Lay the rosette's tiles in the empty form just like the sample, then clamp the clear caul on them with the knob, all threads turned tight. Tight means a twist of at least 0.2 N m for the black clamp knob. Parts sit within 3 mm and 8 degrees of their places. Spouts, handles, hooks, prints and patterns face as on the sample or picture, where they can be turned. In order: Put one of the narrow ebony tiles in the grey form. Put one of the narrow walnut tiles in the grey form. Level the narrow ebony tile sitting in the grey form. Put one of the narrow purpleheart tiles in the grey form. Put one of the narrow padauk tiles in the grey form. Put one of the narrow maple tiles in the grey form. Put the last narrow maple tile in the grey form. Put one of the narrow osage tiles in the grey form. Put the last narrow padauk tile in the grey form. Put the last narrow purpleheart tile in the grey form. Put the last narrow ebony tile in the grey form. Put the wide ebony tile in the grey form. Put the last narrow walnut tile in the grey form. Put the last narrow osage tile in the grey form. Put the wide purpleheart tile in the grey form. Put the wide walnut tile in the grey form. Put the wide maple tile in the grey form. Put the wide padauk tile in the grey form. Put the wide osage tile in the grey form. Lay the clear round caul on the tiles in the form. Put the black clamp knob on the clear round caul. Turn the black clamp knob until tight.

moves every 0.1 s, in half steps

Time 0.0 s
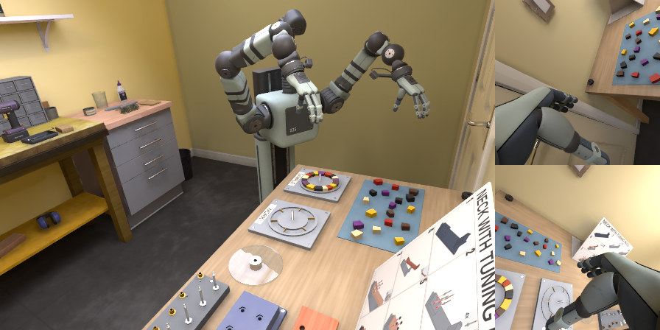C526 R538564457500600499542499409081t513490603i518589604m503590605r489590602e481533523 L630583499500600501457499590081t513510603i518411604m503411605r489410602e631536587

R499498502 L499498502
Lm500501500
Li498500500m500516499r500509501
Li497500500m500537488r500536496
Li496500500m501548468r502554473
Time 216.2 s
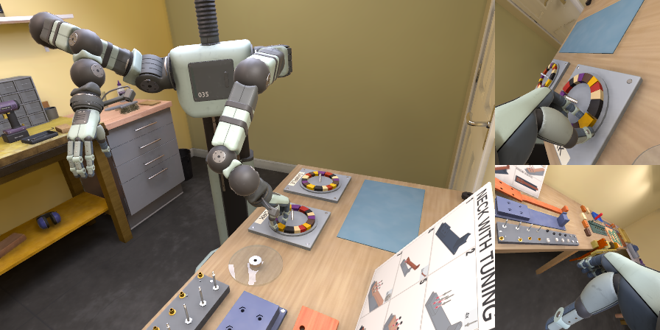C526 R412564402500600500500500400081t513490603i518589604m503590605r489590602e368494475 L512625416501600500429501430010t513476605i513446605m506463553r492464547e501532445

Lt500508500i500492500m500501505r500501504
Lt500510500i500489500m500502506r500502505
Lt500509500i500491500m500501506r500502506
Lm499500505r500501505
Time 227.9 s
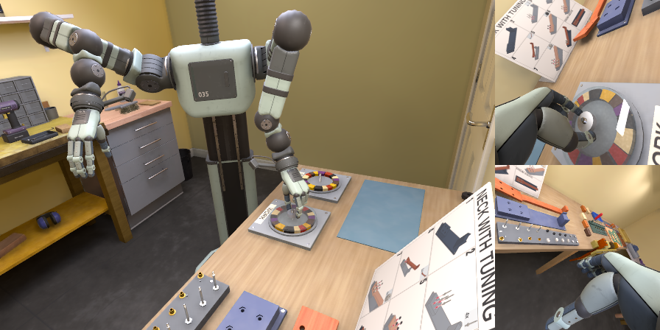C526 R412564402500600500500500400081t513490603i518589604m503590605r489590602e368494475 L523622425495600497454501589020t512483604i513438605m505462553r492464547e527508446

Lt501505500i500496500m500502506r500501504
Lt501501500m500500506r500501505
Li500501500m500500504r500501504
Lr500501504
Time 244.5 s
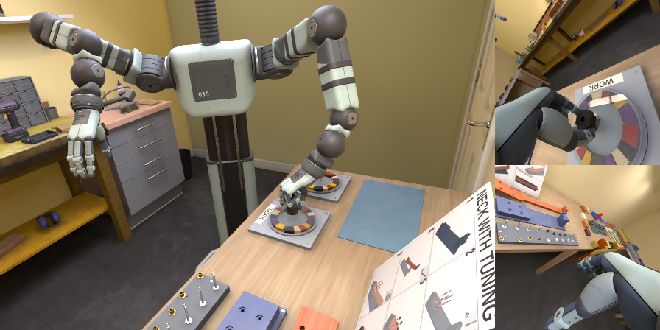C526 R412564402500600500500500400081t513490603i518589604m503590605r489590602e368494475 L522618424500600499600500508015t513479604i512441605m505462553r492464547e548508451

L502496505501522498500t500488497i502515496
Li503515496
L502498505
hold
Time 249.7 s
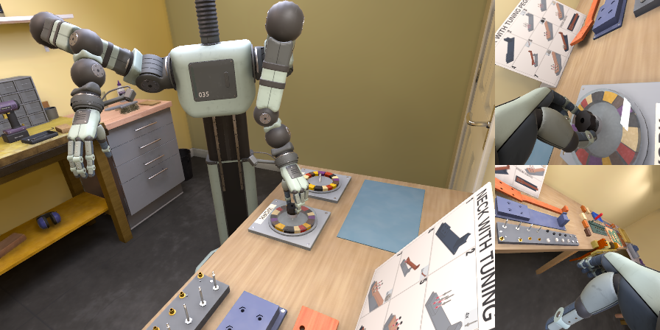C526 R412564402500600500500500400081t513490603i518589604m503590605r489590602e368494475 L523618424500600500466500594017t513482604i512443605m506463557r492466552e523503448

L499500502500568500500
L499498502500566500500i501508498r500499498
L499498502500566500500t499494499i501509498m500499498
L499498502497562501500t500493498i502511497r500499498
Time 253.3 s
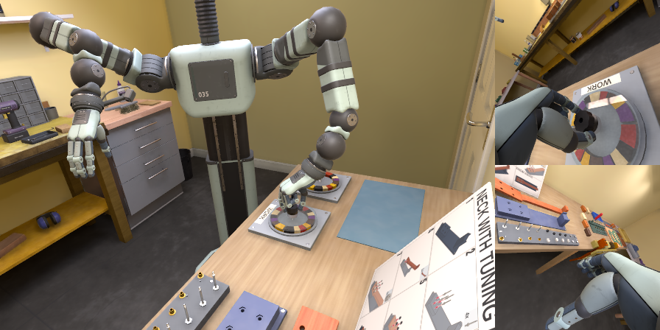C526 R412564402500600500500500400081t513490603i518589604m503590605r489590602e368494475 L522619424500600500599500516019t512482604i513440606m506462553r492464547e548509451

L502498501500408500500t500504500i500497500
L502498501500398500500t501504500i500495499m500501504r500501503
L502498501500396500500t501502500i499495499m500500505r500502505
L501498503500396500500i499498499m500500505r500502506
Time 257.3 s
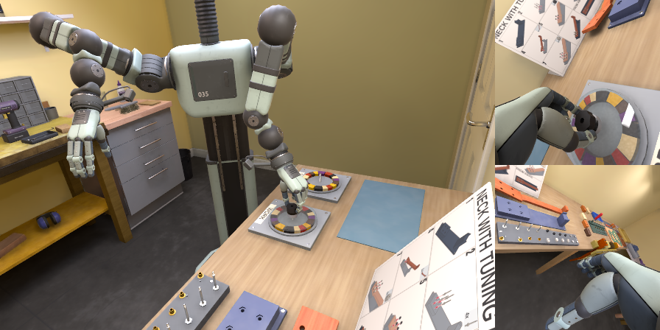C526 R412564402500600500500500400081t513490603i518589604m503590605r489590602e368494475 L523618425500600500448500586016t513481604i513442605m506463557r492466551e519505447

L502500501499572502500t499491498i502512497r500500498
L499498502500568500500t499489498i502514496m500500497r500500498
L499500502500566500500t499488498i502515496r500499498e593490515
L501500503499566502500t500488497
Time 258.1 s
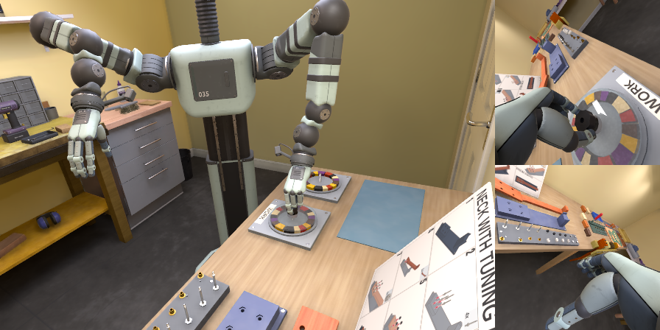C526 R412564402500600500500500400081t513490603i518589604m503590605r489590602e368494475 L522619424501600500548500588015t513480604i513442605m506462553r492465548e550503454

L499498502500602500500
L499498502500610500500i502516495r500499499
L499498502500612500500
L500498504500602500500
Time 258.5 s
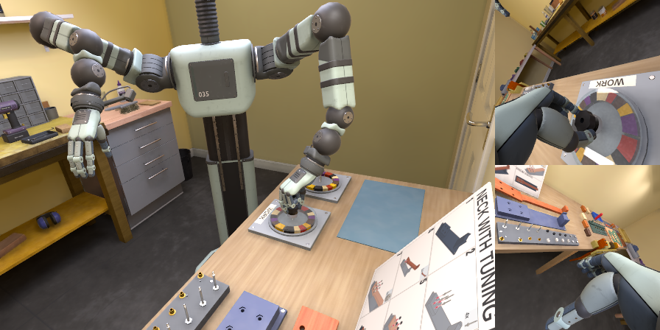C526 R412564402500600500500500400081t513490603i518589604m503590605r489590602e368494475 L522619424500600499596500528016t513481604i512443605m506462553r492464547e551506453

L500498504500576500500
L502498505503548499500
L503498503503524499500
hold
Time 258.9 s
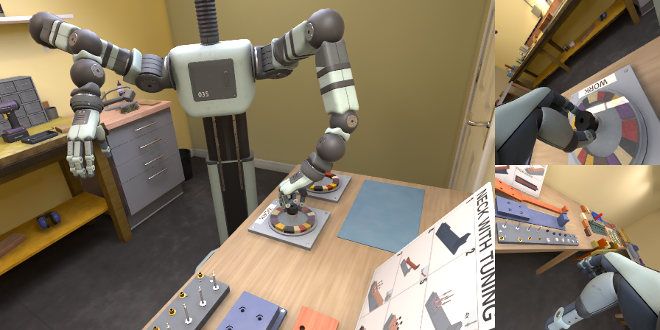C526 R412564402500600500500500400081t513490603i518589604m503590605r489590602e368494475 L522619424500600500600500498016t513481604i512443605m506462553r492464547e547509450

L505498504500500500500
hold
L503498503500500500500t500492499i502510498
L503500503501504498500t500498500i500503500
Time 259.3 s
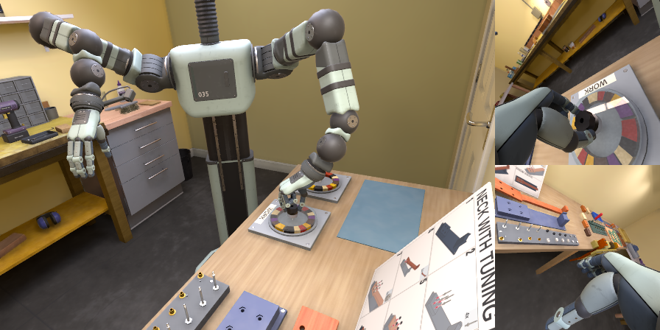C526 R412564402500600500500500400081t513490603i518589604m503590605r489590602e368494475 L522619424499600499600501497016t513481604i512442605m506462553r492464547e547510450

Lt500501500i500499500
L503500503500486500500
L503500503500460500500t500501500
L504498501500430500500t500502500i500500499
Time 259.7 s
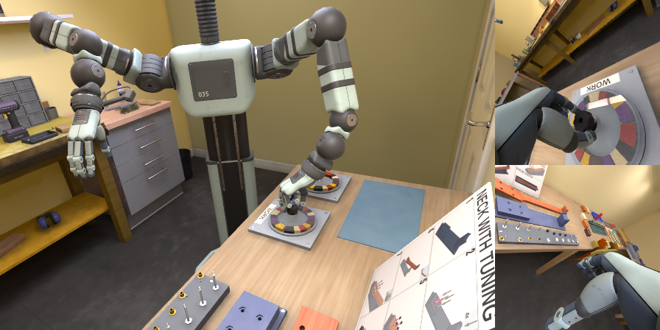C526 R412564402500600500500500400081t513490603i518589604m503590605r489590602e368494475 L522619424500600500599500515018t513482604i512440606m506462553r492464547e548509451

L502498501500410500500t500504500i500498500
L502498501502400501500i500497500
L501498503499398502500t500502500
L501498503500396500500i500498500m500501502r500501502
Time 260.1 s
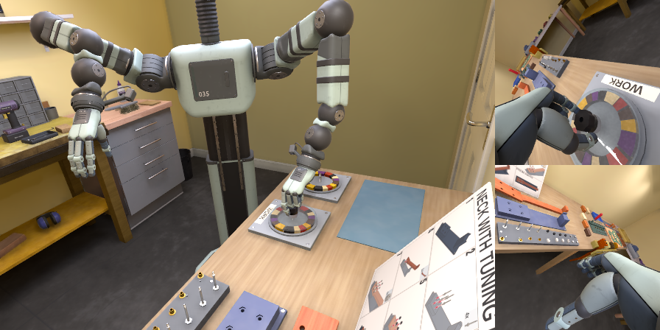C526 R412564402500600499500499400081t513490603i518589604m503590605r489590602e368494475 L522619425500600500563500578023t513485604i512437605m506462553r492464547e553505455

L501498503500400500500m500501505r500501504
L500498500500414500500r500501504e460492487
L499498502500428500500i501500500m500500505r500501505
L501498503500434500500m499500505r500501504e433496480
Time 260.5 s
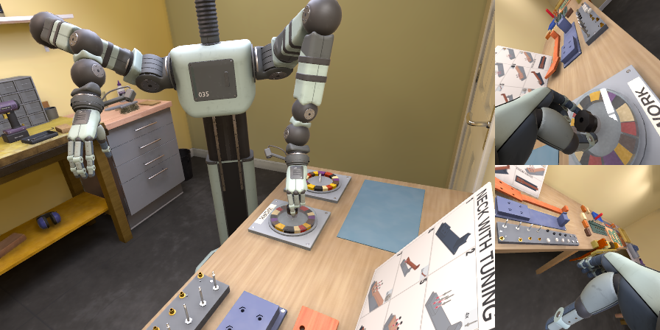C526 R412564402500600500500500400081t513490603i518589604m503590605r489590602e368494475 L522619425500600501508499600023t513485604i512436605m506463559r492465552e546503453

L501500503500436500500r500501504
L501500503500436500500
L501500503500434500500m500500501
L504498501501426498500r500500501
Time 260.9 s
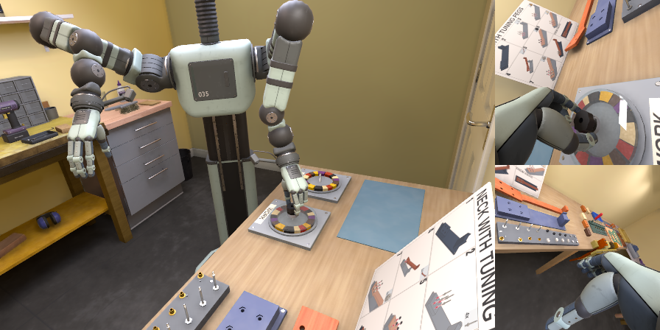C526 R412564402500600500500500400081t513490603i518589604m503590605r489590602e368494475 L522619425499600500468499595023t513485604i513436605m505463562r492466555e528503448

L503498503501416498500m500500501
L503498503498406499500
L503500503498398499500
L503498503500396500500
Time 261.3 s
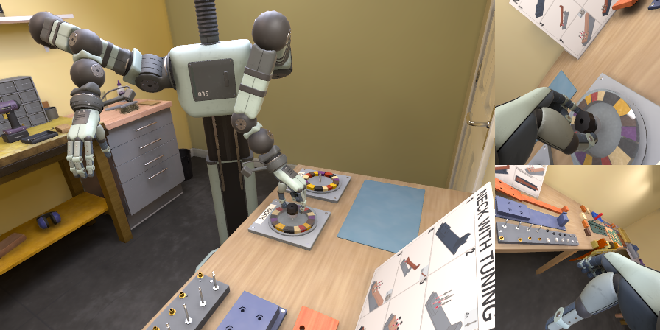C526 R412564402500600499500499400081t513490603i518589604m503590605r489590602e368494475 L522618425500600499412500547023t513485604i513436605m505464562r492466556e515508447

L503498503502396501500
L503498503502396501500
L500500504502398501500
L500500504500412500500
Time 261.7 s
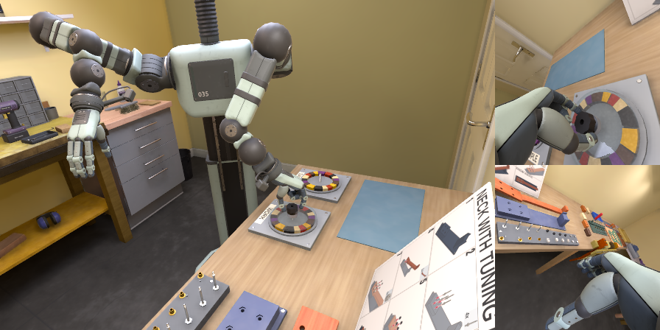C526 R412564402500600500500500400081t513490603i518589604m503590605r489590602e368494475 L522618425500600500403500474023t513485604i513436605m505464562r492466556e515514445

L500500504500436500500
L501498503500462500500
L501498503502484501500
hold
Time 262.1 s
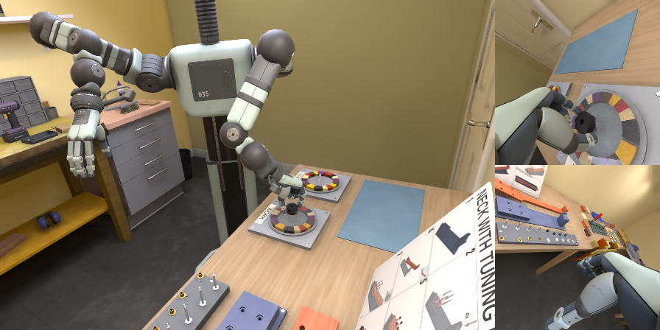C526 R412564402500600499500499400081t513490603i518589604m503590605r489590602e368494475 L522618425500600500413500451023t513485604i513436605m505464562r492466556e517517444

hold
L503500503498506499500t500499500i500502500
L503500503498510499500t500495500i500505500
L501500503500512500500
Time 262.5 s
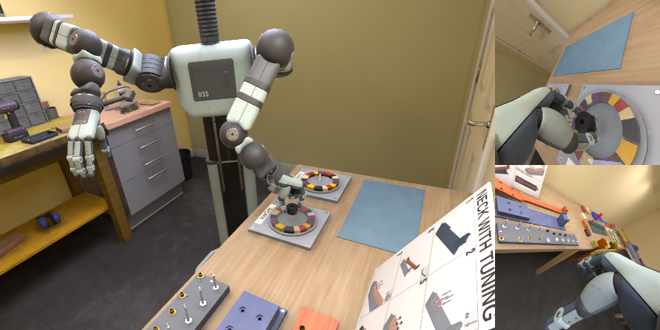C526 R412564402500600500500500400081t513490603i518589604m503590605r489590602e368494475 L522618425500600500410500455020t513484604i513439606m505464562r492466556e517517444

L501498503500514500500i500505500
L503498503500526500500t500502500i500505500
L503500503500540500500i500506500
L504500501500568500500t500496499i500504499
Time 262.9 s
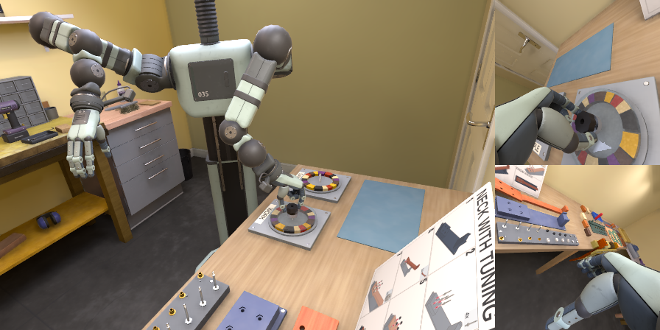C526 R412564402500600500500500400081t513490603i518589604m503590605r489590602e368494475 L522618425500600500402500478019t513484604i513442606m505464562r492466556e515515444

L504500501499594502500t501490499i501508498m500500498r500500498e495472509
L502500501499608502500t500488498i501509497m500500497
L502498501498610499500t500488498i501510497r500500497
L503498499498612499500i501511497m500500497
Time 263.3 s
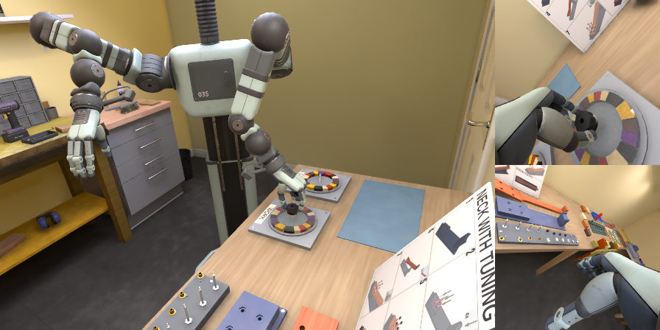C526 R412564402500600500500500400081t513490603i518589604m503590605r489590602e368494475 L522619425500600500416500554016t514481604i512443605m505463560r492466553e514508447

L502500501498608499500t499494499i501507498m500500497r500500498
L502498501497594501500r500500498
L502498501499578502500t499493499i502509498m500500497r500500498e564482506
L502500501500570500500i502511498r500500498
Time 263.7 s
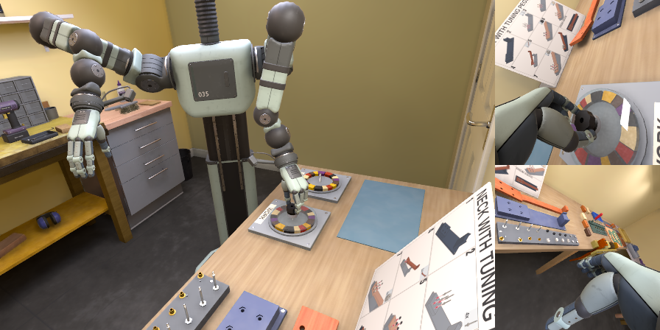C526 R412564402500600500500500400081t513490603i518589604m503590605r489590602e368494475 L523619425500600500466500594016t513481604i513442605m505463556r492466551e523504448

L500498500500568500500m500500498r500500498
L499498502500566500500t499491498i501511497m500500498r500500498
L499498502499564502500t499490498i502513497r500499498
L499498502499568502500t499489498i502515496m500499498
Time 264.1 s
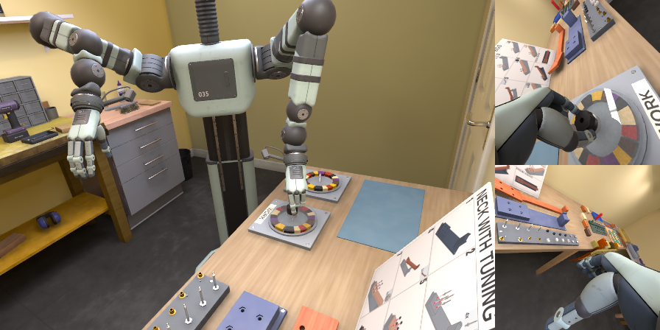C526 R412564402500600500500500400081t513490603i518589604m503590605r489590602e368494475 L523619424500600500512500599015t513481604i513442605m505463554r492466548e542502452

L500498500498578499500t500487497i503516495r500499499
L499498502498588499500r500499499
L497498501500600500500
L497498501500608500500i502515496
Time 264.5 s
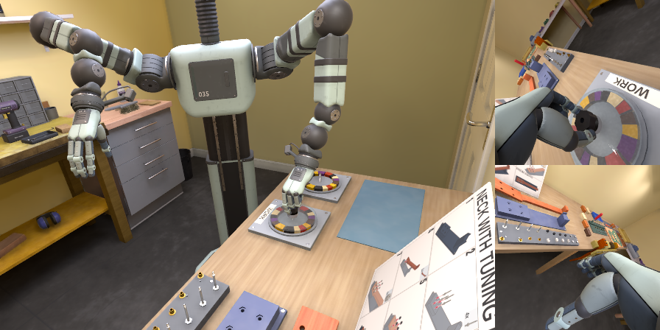C526 R412564402500600500500500400081t513490603i518589604m503590605r489590602e368494475 L522619424501600500570500571015t513480604i513443605m505462553r492464547e553504455

L499498504499612502500r500499499
L499498504500610500500t500489498i501513497
L500498504500590500500t500488497i501515496
L500498504500562500500t500489497
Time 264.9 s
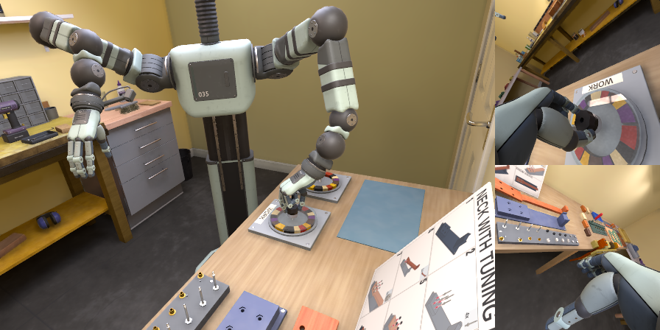C526 R412564402500600500500500400081t513490603i518589604m503590605r489590602e368494475 L522619424500600500600500508015t513480604i512442606m505462553r492464547e549508451

L500498504500534500500
hold
Lt500492499i502513497
Lt500491498
hold
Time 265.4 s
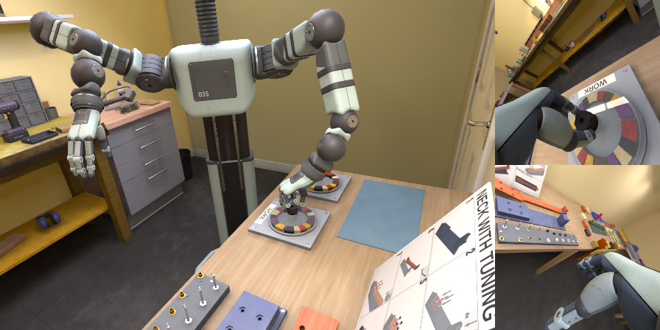C526 R412564402500600500500500400081t513490603i518589604m503590605r489590602e368494475 L522619424500600500600500498016t512480604i512442606m505462553r492464547e547510450

L500500504500502500500t500496499i501506499
L500500504500506500500t500500499i500500499
L503500503501496498500t500501500i500499500
L503500503501476498500i500499500
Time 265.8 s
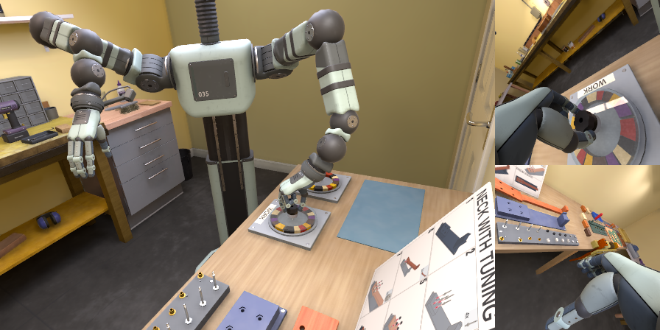C526 R412564402500600500500500400081t513490603i518589604m503590605r489590602e368494475 L522619424500600500600500499018t512481604i512440606m505462553r492464547e547510450

L501498503500446500500t500501500
L501498503499418502500t500502500i500499500
L502498501499402502500t500505500i500495500m500500501r500501501
L502498501500398500500t500504500m500501505r500501504
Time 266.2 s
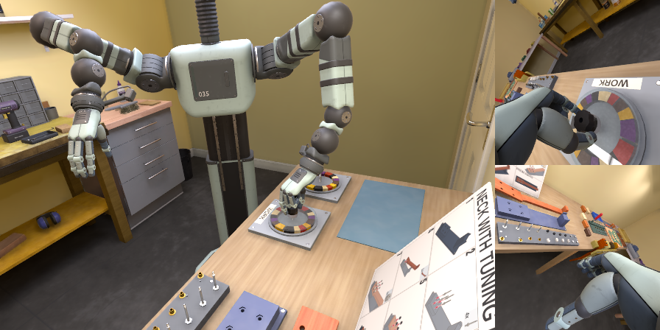C526 R412564402500600499500499400081t513490603i518589604m503590605r489590602e368494475 L522619424500600500582500557022t512484604i512437606m505462553r492464547e552506454

L502498501500396500500t501502500i501497499m500500505r500501505
L501498503500396500500m500500505r500500505
L501498503500408500500i500501500m500500505r500501504
L499498502500422500500i500501500r500501504e458492487
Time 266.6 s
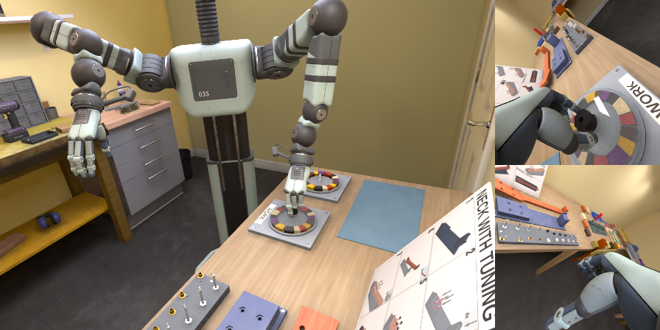C526 R412564402500600500500500400081t513490603i518589604m503590605r489590602e368494475 L523619425500600500526500596024t513485604i512435605m505463560r492465553e549503454

L499498502500432500500
L501498503500434500500m500500502r500501502
L503500503500436500500m500500501
L501500503500436500500
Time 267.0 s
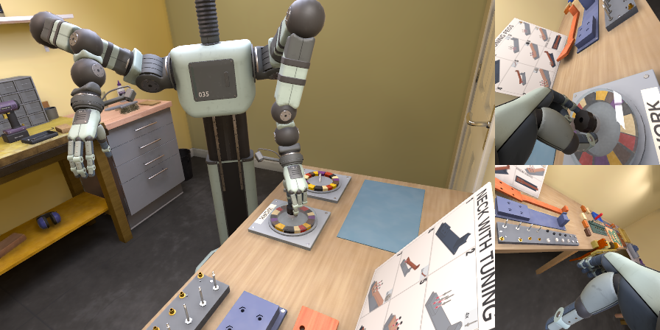C526 R412564402500600500500500400081t513490603i518589604m503590605r489590602e368494475 L522619425499600500480500598023t513485604i513436605m505463562r492466555e535503450

L502498501500432500500
L504498501501420498500
L503500503501410498500
L503498503498402499500
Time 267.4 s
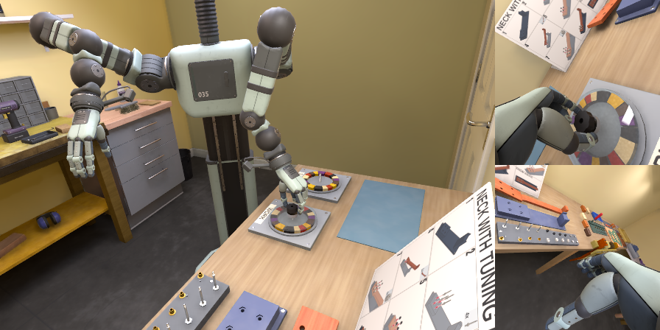C526 R412564402500600500500500400081t513490603i518589604m503590605r489590602e368494475 L522619425500600500429500570023t513485604i513436605m505463562r492466555e518506447

L503498503500398500500
L503498503500396500500
L500500504500396500500
L500500504500396500500
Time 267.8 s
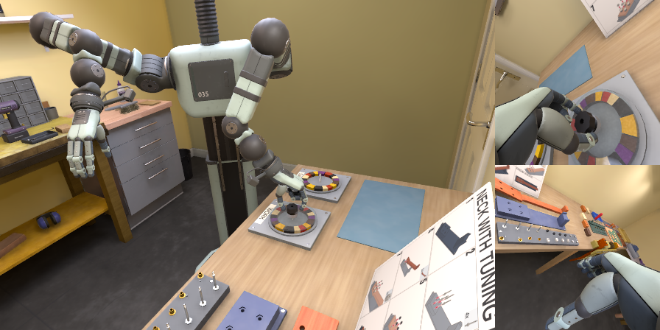C526 R412564402500600499500499400081t513490603i518589604m503590605r489590602e368494475 L522618425500600499401500511023t513485604i513436605m505463562r492466555e514511446

L500500504502402501500
L500498504502424501500
L503498503502448501500
L503500503500474500500
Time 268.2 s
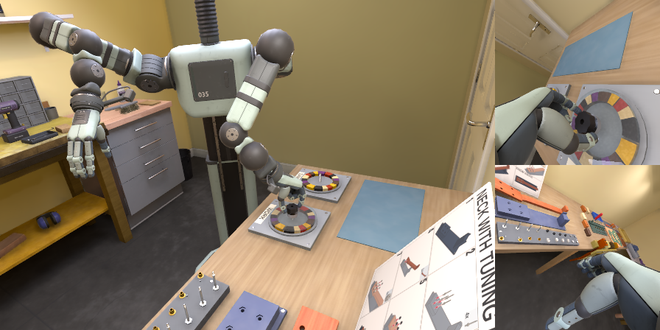C526 R412564402500600500500500400081t513490603i518589604m503590605r489590602e368494475 L522618425500600500412500453023t513485604i513436605m505463562r492466555e516517444

L501500503500492500500
hold
L501498503
Lt500499500i500501500
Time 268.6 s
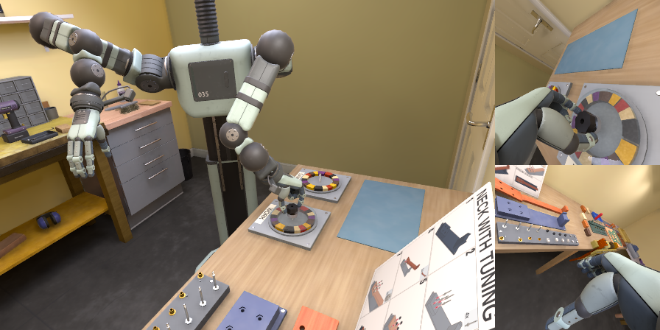C526 R412564402500600499500499400081t513490603i518589604m503590605r489590602e368494475 L522618425500600500412500452023t513485604i513436605m505463562r492466555e516518444

L504500501499504502500t500496500i500504500
L504500501499508502500
L503498503500512500500t499496500i500504500
L500498504500514500500t500501500i500504500
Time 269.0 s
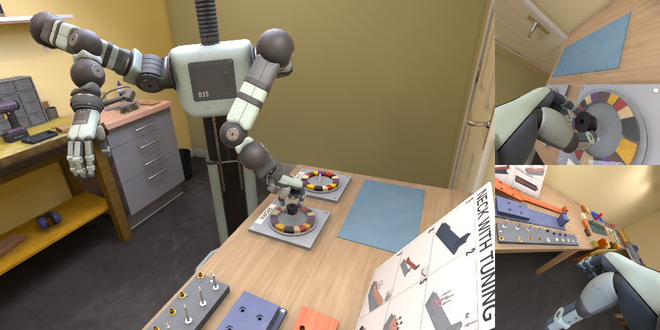C526 R412564402500600500500500400081t513490603i518589604m503590605r489590602e368494475 L522618425500600500409500457019t513483604i513440605m505463562r492466555e516517444

L501498503498524499500i500504500
L503500503498538499500i500504500e495492502
L504500501500566500500t499497500i500502500
L504500501500592500500t500492499i501506499m500500498r500500498
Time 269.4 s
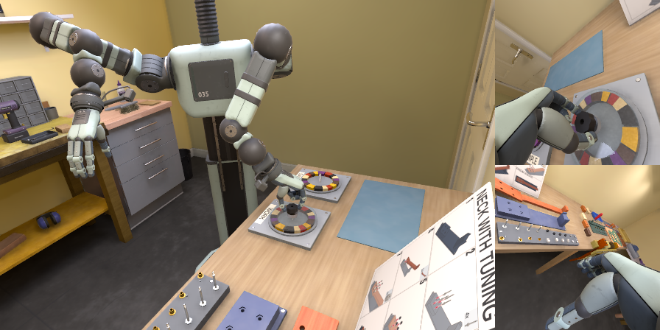C526 R412564402500600500500500400081t513490603i518589604m503590605r489590602e368494475 L522619425500600500400500494018t513483604i513442605m505463562r492466555e515514445

L502500501498606499500t500493500i501505499m500500497
L504500501498610499500t500493499i501506498r500500497
L504498501500612500500i501507498m500500497
L504500501500610500500t500492498i501508498r500500498e544478503
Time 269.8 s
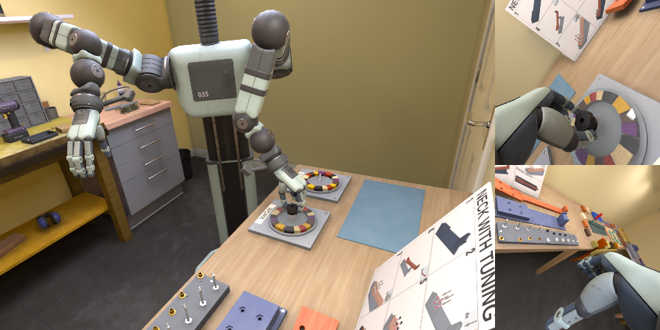C526 R412564402500600500500500400081t513490603i518589604m503590605r489590602e368494475 L522619425500600500427500568016t514481604i513442605m505463559r492466552e515507447

L502500501497596501500t500494499i501507499m500500497r500500498e552482504
L500498500497578501500t499494499i501509498r500500498
L500498500500570500500t499492499i501510498m500500497r500500498
L500500500500568500500t499494499i501509498r500500498
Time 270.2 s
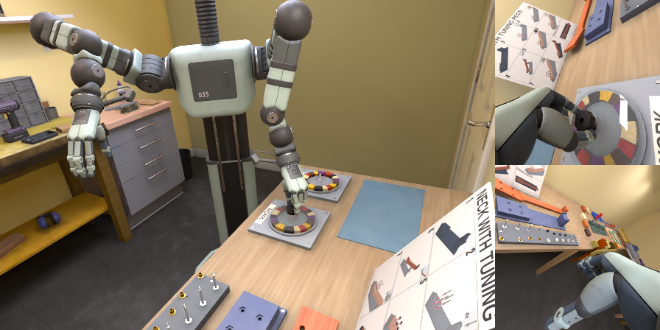C526 R412564402500600500500500400081t513490603i518589604m503590605r489590602e368494475 L523619425500600500476500597016t513481604i513442605m505463555r492466550e528503448

L500500500500566500500t499497500i501506499m500500498r500499498e594492517
L500498500499564502500t499496499i501507498m500499498
L500498500499568502500t499494499i501509498r500499499
L499498502498578499500t500492498i502510497r500499499
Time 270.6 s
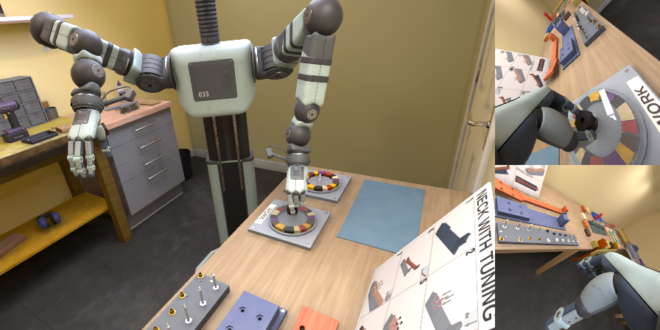C526 R412564402500600500500500400081t513490603i518589604m503590605r489590602e368494475 L523619424500600500524500597016t513481604i512442605m505462553r492465548e546503453

L497498501498588499500t500490498i502511497
L497498501500598500500t500489498i502513497r500499499
L497498501499606502500
L497498503497610501500t500493498i501509498
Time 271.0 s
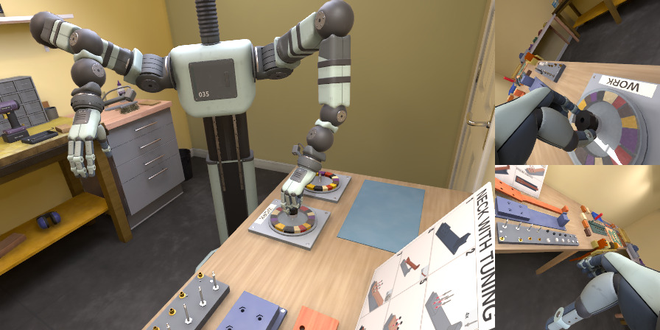C526 R412564402500600500500500400081t513490603i518589604m503590605r489590602e368494475 L522619424500600500582501557016t513480604i513442605m505462553r492464547e553505455

L499498504498610499500t499495499i501507499
L499498504501592498500t499497499i501505499
L500498506501564498500i501506499m500500501
L500498506500536500500r500500501
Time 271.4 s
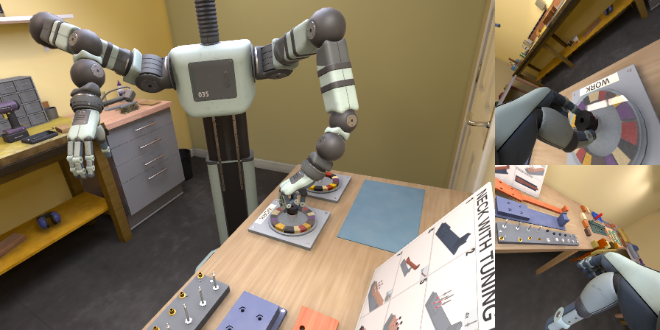C526 R412564402500600500500500400081t513490603i518589604m503590605r489590602e368494475 L522619424500600499600500501017t513481604i513441605m505462554r492464547e548509451

L502498505500514500500
Lt500495499i501508498
L500500504500500500500t501494499i501509498
Lt501493499i501511497m500500499r500500499
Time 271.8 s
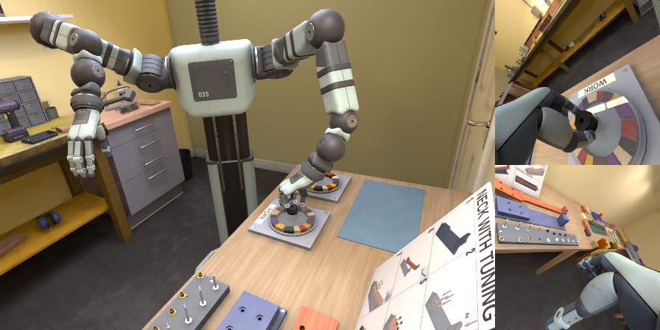C526 R412564402500600500500500400081t513490603i518589604m503590605r489590602e368494475 L522619424500600499600500497016t512481604i512442605m505462554r492464548e547510450

L501498503500502500500t501497499i501505499
L503500503500506500500t500501500i500499500m500500501r500500501
L502500505500496500500m500500501r500500501
L500498504502476501500i500499500
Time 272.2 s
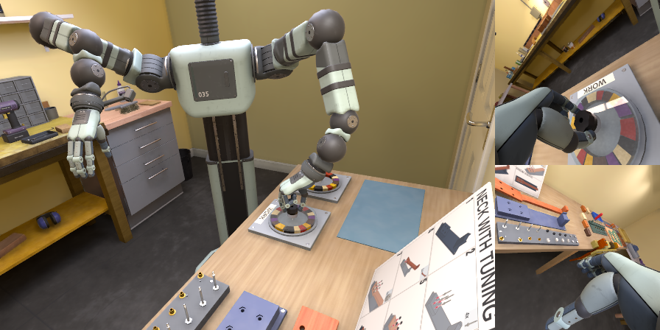C526 R412564402500600500500500400081t513490603i518589604m503590605r489590602e368494475 L522619424500600499600500499018t512482604i512440605m505462554r492464549e547510450

L501498503502448501500t500502500i501499500
L502498501500422500500t500502500i501498500
L502498501500404500500t500504500i500497500
L501498503500398500500t500502500
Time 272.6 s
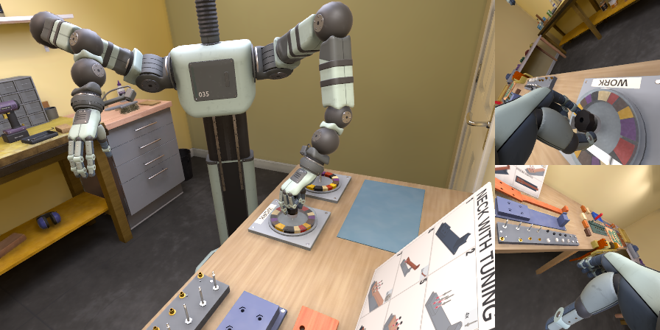C526 R412564402500600499500499400081t513490603i518589604m503590605r489590602e368494475 L522619424500600500583500555022t512484604i513437605m505462554r492464549e552506454

L501498503500396500500i500498500m500501502r500501502
L502498501500396500500m500501504r500501504
L501498503500406500500t500501500m500501506r500502505
L499498502500420500500m500500505r500501504e461494485
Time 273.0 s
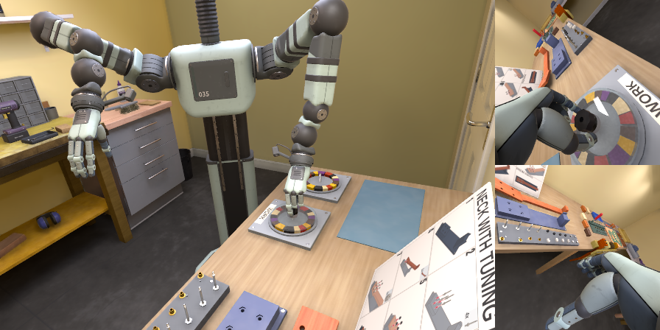C526 R412564402500600500500500400081t513490603i518589604m503590605r489590602e368494475 L522619425500600501527499596023t512485604i513436605m505464559r492466553e550503454

L499500502500432500500m500500504r500501503
L501500503500434500500
L503500503500436500500
L501498503500436500500m500500501r500500501
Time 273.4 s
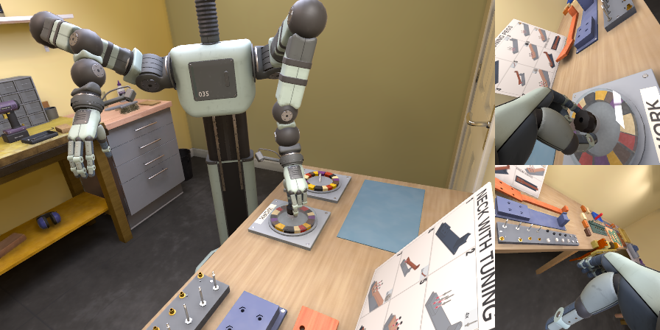C526 R412564402500600500500500400081t513490603i518589604m503590605r489590602e368494475 L522619425499600500481499598023t512485604i513436605m505463562r492466555e536503450

L502498501500432500500
L503498503501422498500
L503500503501412498500
L503500503498404499500
